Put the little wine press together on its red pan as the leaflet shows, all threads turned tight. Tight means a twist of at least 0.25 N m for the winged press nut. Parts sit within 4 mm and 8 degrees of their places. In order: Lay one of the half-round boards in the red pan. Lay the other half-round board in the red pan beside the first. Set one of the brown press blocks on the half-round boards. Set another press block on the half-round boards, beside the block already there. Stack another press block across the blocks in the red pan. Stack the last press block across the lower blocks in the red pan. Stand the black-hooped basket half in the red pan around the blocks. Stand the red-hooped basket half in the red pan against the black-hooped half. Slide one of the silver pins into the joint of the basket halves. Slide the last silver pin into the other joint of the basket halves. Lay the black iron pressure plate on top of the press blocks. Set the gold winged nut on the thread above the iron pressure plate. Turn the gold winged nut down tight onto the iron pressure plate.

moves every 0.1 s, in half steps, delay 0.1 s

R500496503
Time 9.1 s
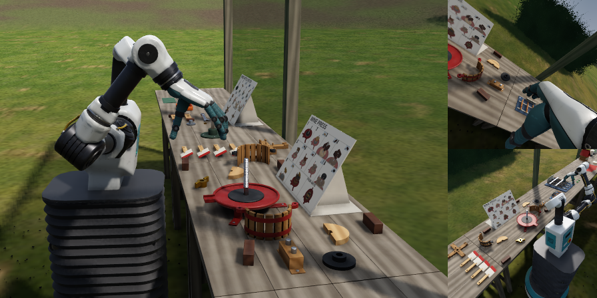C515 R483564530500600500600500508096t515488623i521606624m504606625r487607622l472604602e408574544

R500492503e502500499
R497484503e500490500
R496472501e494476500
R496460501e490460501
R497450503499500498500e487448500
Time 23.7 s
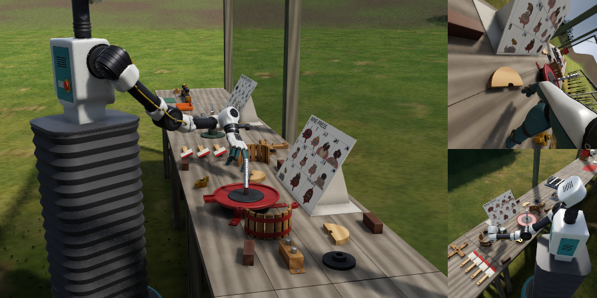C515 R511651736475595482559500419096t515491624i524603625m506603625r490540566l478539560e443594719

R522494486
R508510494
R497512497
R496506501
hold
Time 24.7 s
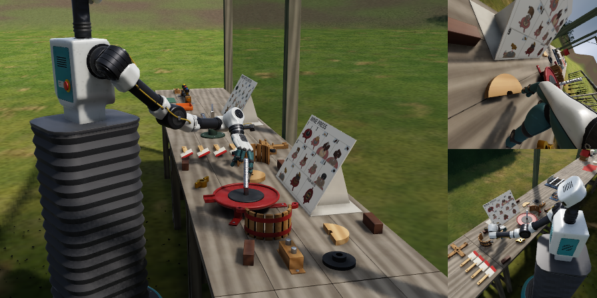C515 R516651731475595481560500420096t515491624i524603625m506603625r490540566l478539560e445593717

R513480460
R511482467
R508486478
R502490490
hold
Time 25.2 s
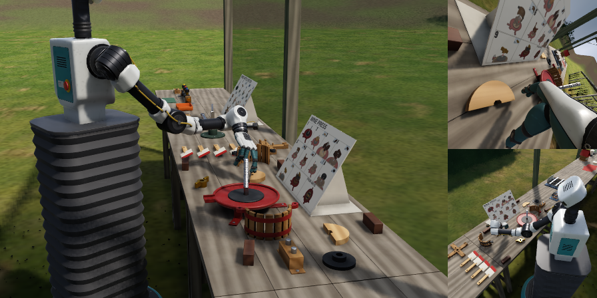C515 R519648724475595481561500421096t515491624i524603625m506603625r490540566l478539560e446596712

hold
B501500500
B507497499
B516491498
B524487498
B524487498
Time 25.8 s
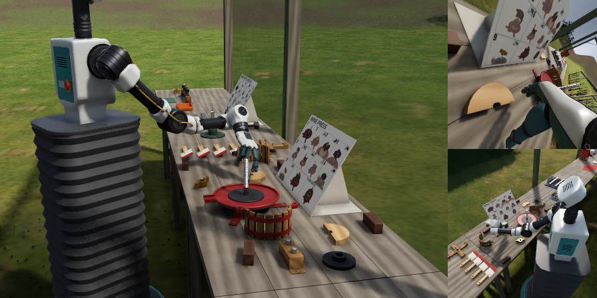C515 R522647725476595481560500420096t515491624i524603625m506603625r490540566l478539560e452596713

B518491498
hold
hold
hold
hold
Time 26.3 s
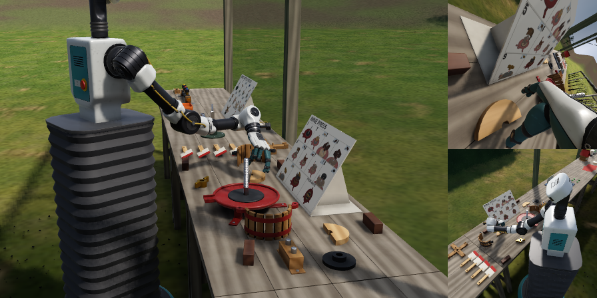C515 R530648726475595481560500420096t515491624i524603625m506603625r490540566l478539560e456597714

hold
hold
hold
hold
hold
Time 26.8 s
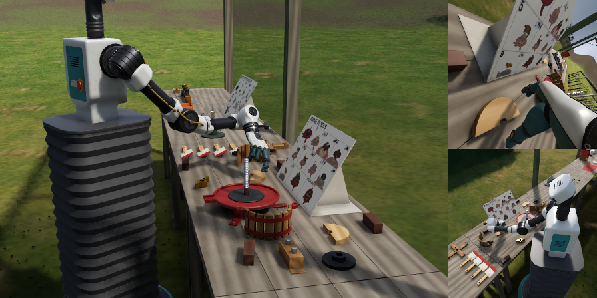C515 R531648726475595481560500420096t515491624i524603625m506603625r490540566l478539560e457596715

hold
R497502497
R502510493
R502514490
R501514492
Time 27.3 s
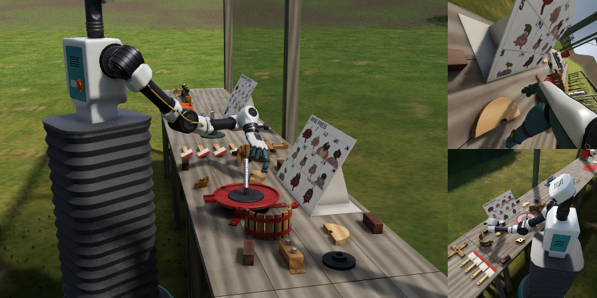C515 R531650725475595481560500420096t515491624i524603625m506603625r490540566l478539560e458596714

R499512493
R499506496
hold
hold
hold
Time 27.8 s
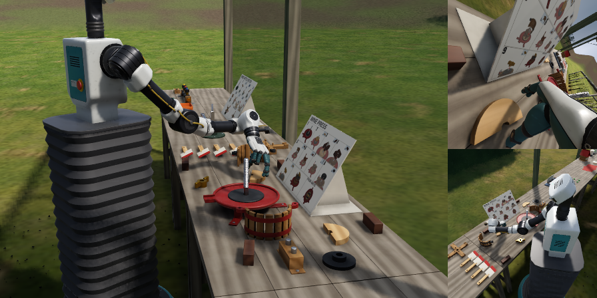C515 R531652724475595481560500420096t515491624i524603625m506603625r490540566l478539560e458596713

R496512498t500513500i500487500m500488500
R496526498
R496530498i500489500m500488500
R497524500t500510500i500489500m500488500
R498514501t500513500i500488500m500488500
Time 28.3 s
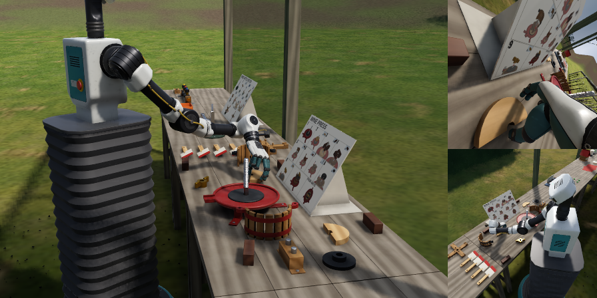C515 R531658723475595481560500420068t515505624i524588626m506588625r490540566l478539560e458596714

R500502503t500513500i500489500m500488500
R500496503t500511500i500488500m501488500
Rt500510500i500495500m501490500
Rt500502500i499499500m500499500
Rt501511498i499496499m499497498r500500498l501501498
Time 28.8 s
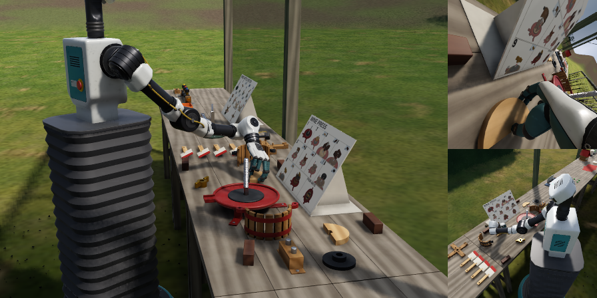C515 R531659724475595481560500420047t515515625i524577626m507576626r490540566l478539560e459595714

Rt502519496i499492498m499493497r500500497
Rt502521496i499490498m500490497l501501497
R497494500t501522496i499487498m500488497r500500497
R497484500r500500497l500500498
R497474503500496500500r500500497l500500498
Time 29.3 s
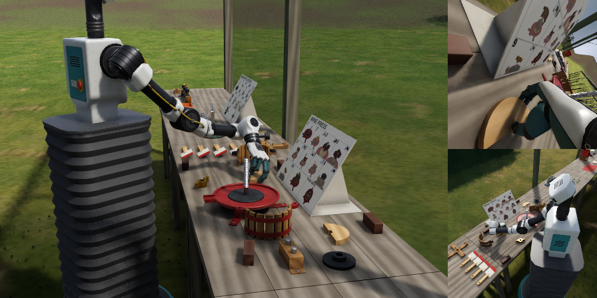C515 R531658724475595481560500420044t515517624i524576625m506576625r490540562l479540556e459595714

R499460508499480498500r500500497l500500498
R499450517499464498500
R497446524500452500500t502522495r500501497l500501498
R496444527500444500500
R494444526500438500500
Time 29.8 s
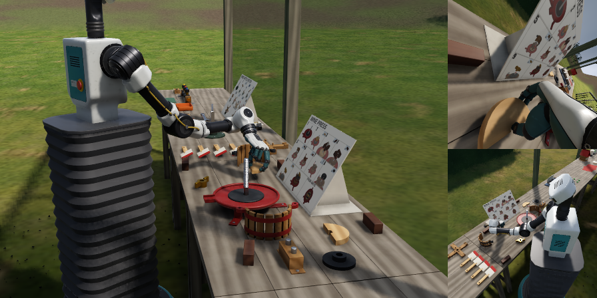C515 R532647728483595474583500444044t515517624i524576626m506576625r490541558l479541553e451602712

R491444523500438500500r499501498l500501498
R487448522500438500500
R486448520500438500500
R481448518500438500500r500502499
R477448517500438500500
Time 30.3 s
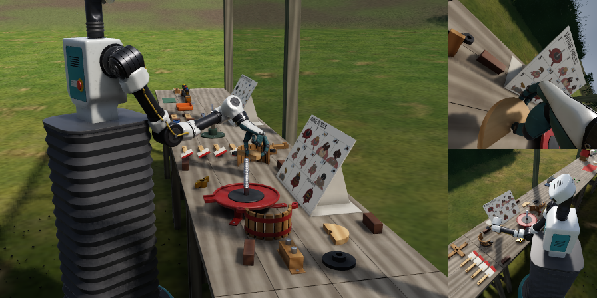C515 R530634733499595469600500496044t516517624i524576626m506576625r490542556l478542551e441609707

R473450515500438500500
R472450513500438500500
R469450510500438500500
R468450509500438500500
R464450507500438500500
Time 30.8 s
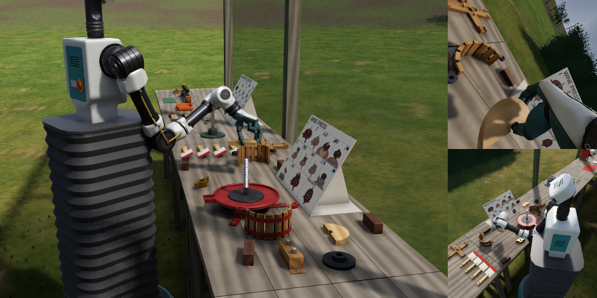C515 R523622737516595474587499550044t516517624i524576626m506576625r490543556l478542551e435612702

R463452505498438501500
R459452504498438501500
R456450503500440500500
R453450500500438500500
R452452499498438501500
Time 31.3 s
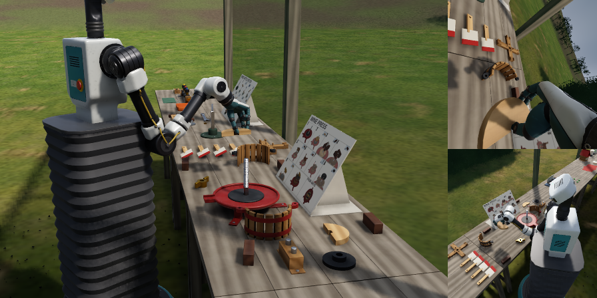C515 R513610738529595486547499588044t516517624i524576626m506576625r490543556l478542551e438614694

R448454497498438501500
R446454495500440503500
R455462496500450503500
R466470497500464503500
R476480499500476503500
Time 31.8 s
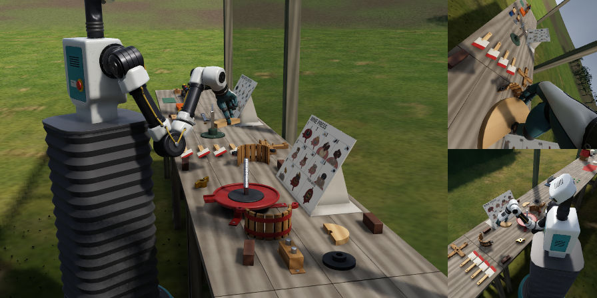C515 R502600738532595500502500600044t516517624i524576626m506576625r490543556l478542551e449611680

R482486500500486503500
hold
R496496501500498500500
hold
hold
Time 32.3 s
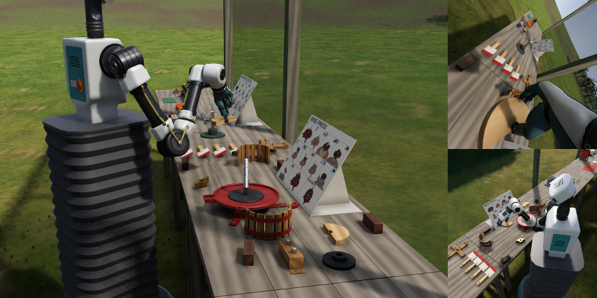C515 R500598737532595502495500600044t516517624i524576626m506576625r490543556l478542551e451610676

hold
hold
R498498504
R500498506
hold
hold
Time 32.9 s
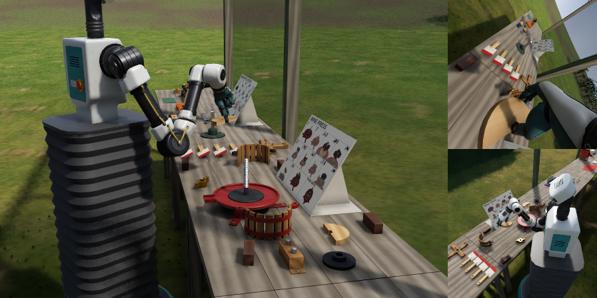C515 R500599738532595502495500600044t516517624i524576626m506576625r490543556l478542551e451610677

Rt500522495
hold
B500499500
B498497501
B495494503
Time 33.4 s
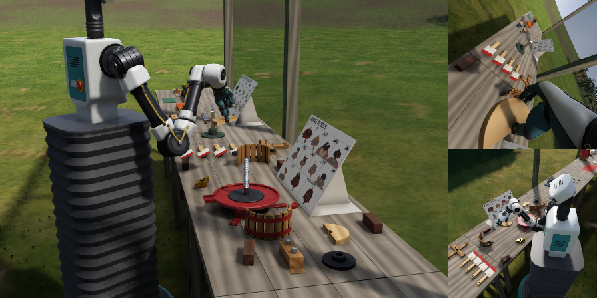C515 R501599738532595502495500600044t515517624i524575626m506576625r490543556l478542551e451610676

B493490504
B490486505
B488483507
B486480508
B484478509
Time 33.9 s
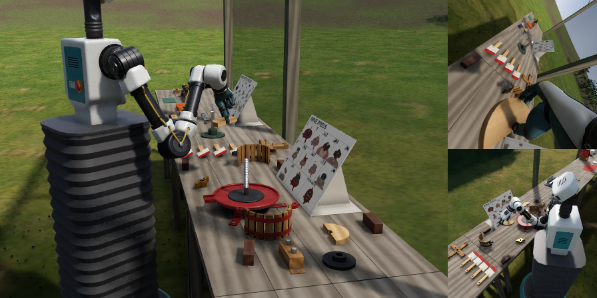C515 R501599731532595502493500600044t515517624i524575626m506576625r490543556l478542551e453610668

B482475510
Rt502522496 B480472512
B478469512
B476467513
B475466514
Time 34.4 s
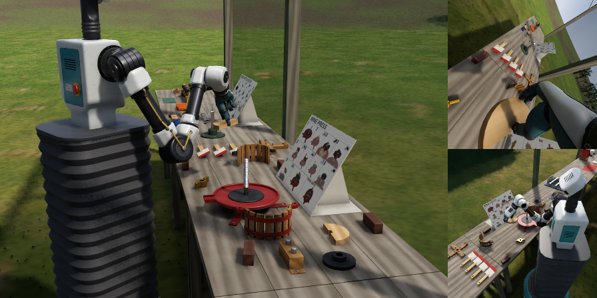C515 R502599717531595504488500599044t515517624i524575626m506576625r490543556l478542551e457610653

B474464515
B474462515
B473461515
B472461515
B472460516
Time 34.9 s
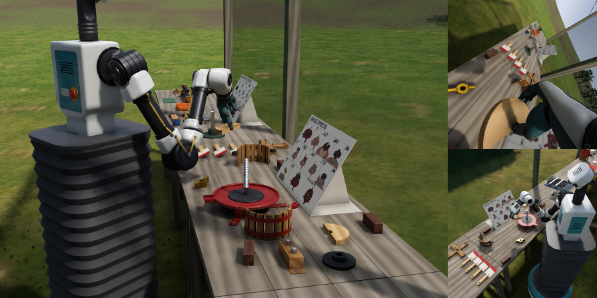C515 R504599700531595505483500599044t515517624i524575626m506576625r490543556l478542551e462610633

B472460516
B472460516
B472460516
B472461516
B473463515
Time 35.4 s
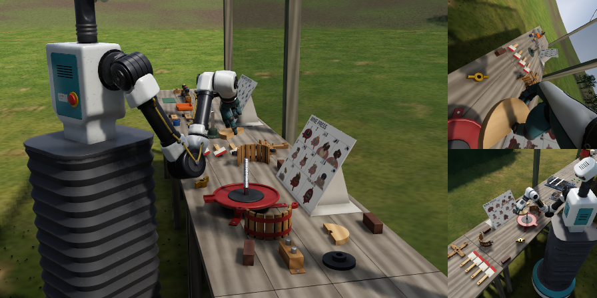C515 R507599681531595507477500597044t515517624i524575626m506576625r490543556l478542551e469610613

B474463515
Rt503523495i499489498 B476465514
B477467513
B478470512
B479472511
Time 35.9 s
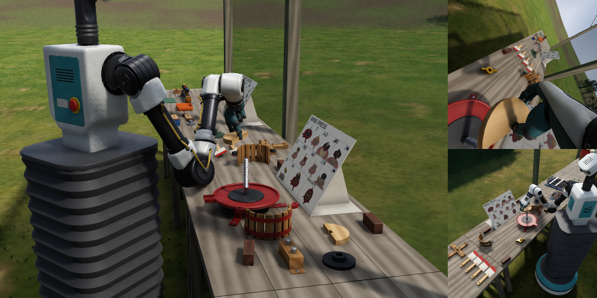C515 R511599666530595509472500596044t516517624i524576626m506576625r490543556l478542551e476610596

B481474510
B484477509
B486480508
B488483507
B490486506
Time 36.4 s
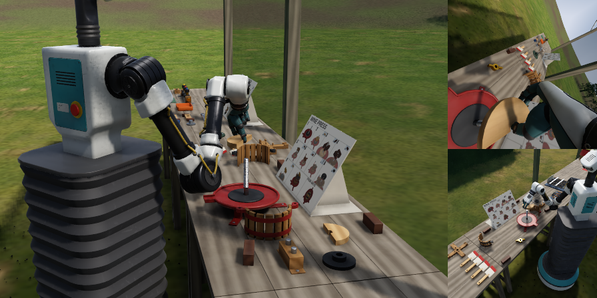C515 R514598655530595510469500595044t516517624i524576626m506576625r490543556l478542551e481610585

B493490504
B495494503
hold
hold
hold
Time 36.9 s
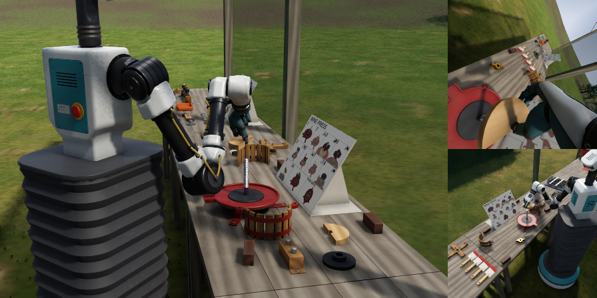C515 R514598653530595510468500595044t516517624i524576626m506576625r490543556l478542551e482610582

hold
Rt501522495
hold
hold
hold
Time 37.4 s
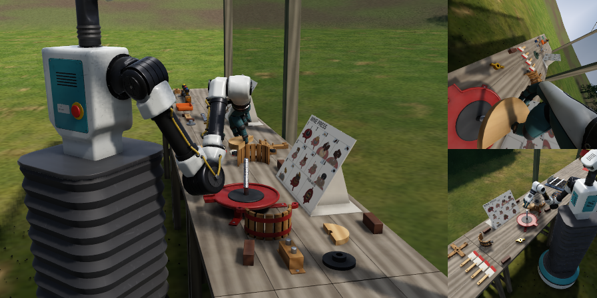C515 R514599653530595510468500595044t516517624i524576626m506576625r490543556l478542551e483610581

hold
R493502501500494500500
R487508500500486500500
R482520500498474501500
R476530499498464501500
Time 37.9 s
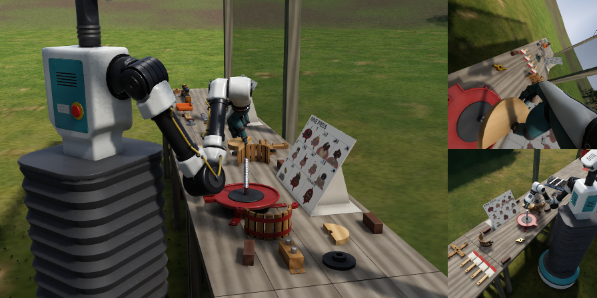C515 R512601653529595513459500591044t516517624i524576626m506576625r490543556l478542551e484610578

R469544500498454501500
R466554503498448501500
R466566503498448501500
R467576501498450501500
R474584501498464501500
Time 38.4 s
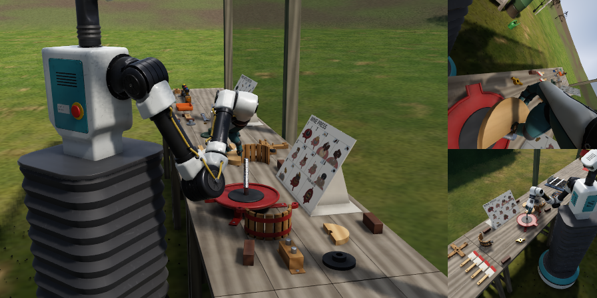C515 R504617654520595522424501565044t516517624i524576626m506576625r490543556l478542551e481611572

R486588502498478501500
R493586501
R497578500
R497560500
R497542500
